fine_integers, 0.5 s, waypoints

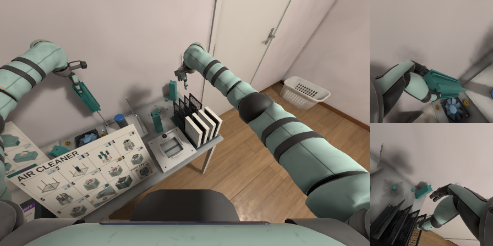R 647 12 304, 0 -1 -100, 92 40 0, 64, tips 13 1 104, 18 77 106, 4 78 105. L 580 505 315, -17 -2 -98, -78 -61 15, 34, tips 11 -18 104, 18 -64 105, 4 -66 105. Base. Head 0 52. Camera 79 2 706, 61 0 -79, 0 -100 0
64691,1199,30433,17241,26242,-85,6389,1264,96,10437,1758,7730,10575,350,7760,10535,58034,50539,31478,27282,-13401,-2234,3389,1055,-1814,10420,1773,-6372,10546,397,-6552,10479,0,0,0,-8,8994

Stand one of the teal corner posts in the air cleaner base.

64682,1201,30439,17240,26242,-84,6351,1271,63,10484,1756,7750,10573,351,7779,10549,57851,50321,19733,27667,-12261,-1967,1889,1185,-3684,9941,1732,-5287,10345,350,-5513,10246,6,-10,0,-12,8975
